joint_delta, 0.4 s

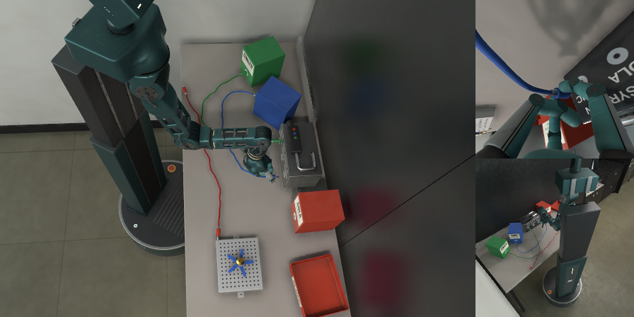R joints -24 10 92 -17 -112 -9, 475 115 929, 52 4 -85, 70 54 46, 25, tips 0 29 106, 14 8 149, -14 8 149. Torso joints 835. Base. Camera 537 -509 2377, -13 40 -91, 89 44 7

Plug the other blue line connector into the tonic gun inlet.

R563525442628533446485i484490490m516490490 B500500500
